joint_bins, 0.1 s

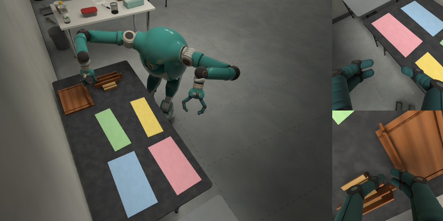R joints 102 88 -57 107 -84 96 -72, 509 -328 98, 4 -4 -100, 45 -89 6, 11, tips 0 -15 145, 12 14 146, -12 14 146. L joints 21 95 38 122 -101 88 -41, 498 422 189, 57 12 -82, 20 -98 0, 56, tips 0 37 134, 12 -36 136, -12 -36 136. Torso joints 317. Base. Camera 1263 549 1136, -58 -23 -78, -41 91 4

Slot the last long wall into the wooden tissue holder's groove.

130 136 124 139 133 124 157 24 128 128 128 128 128 128 128 128 128 128 128 128 128 128 128 128 112 128 128 128 128 128 128 128 128 128 128 128 128 128
